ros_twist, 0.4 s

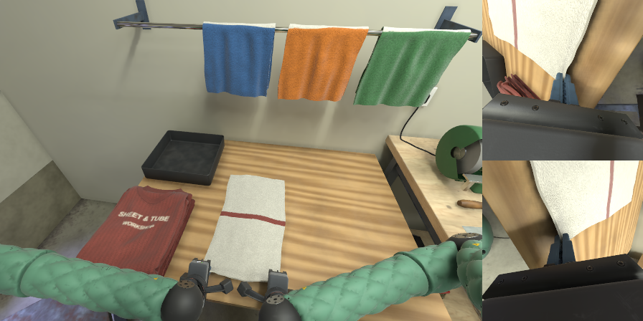R 395 -96 810, 63 -9 -77, 76 -11 64, 3. L 425 106 810, 64 -9 -76, -76 11 -64, 3. Base. Head 0 41. Camera 144 1 1508, 75 0 -66, 0 -100 0

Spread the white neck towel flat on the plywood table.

right_twist: {linear: {x: 0.002, y: 0.002, z: -0.005}, angular: {x: -0.02, y: -0.01, z: 0.00}}
right_gripper: {position: 0.000}
left_twist: {linear: {x: -0.001, y: 0.003, z: -0.003}, angular: {x: 0.00, y: 0.00, z: 0.00}}
left_gripper: {position: 0.000}
cmd_vel: {linear: {x: 0.000, y: 0.000}, angular: {z: 0.000}}
head: {pan: 0.00, tilt: 0.00}
